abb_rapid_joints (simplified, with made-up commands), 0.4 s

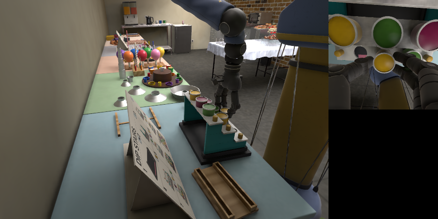R joints 85 42 -117 128 -68 -22 -69, 506 -187 145, 1 1 -100, -47 -88 -1, 38, tips 0 -31 177, 15 30 178, -15 30 178. Torso joints 874. Base. Camera 1178 184 543, -57 -67 -47, -75 66 -3
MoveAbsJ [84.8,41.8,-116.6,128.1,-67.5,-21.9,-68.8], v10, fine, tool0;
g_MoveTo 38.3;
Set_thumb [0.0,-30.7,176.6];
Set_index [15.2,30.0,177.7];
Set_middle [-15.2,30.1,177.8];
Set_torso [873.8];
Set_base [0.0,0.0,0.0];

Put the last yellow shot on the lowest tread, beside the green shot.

MoveAbsJ [83.0,41.6,-116.9,126.7,-66.5,-23.3,-70.2], v50, fine, tool0;
g_MoveTo 23.6;
Set_thumb [0.0,-23.6,174.6];
Set_index [15.2,24.3,176.2];
Set_middle [-15.2,24.3,176.2];
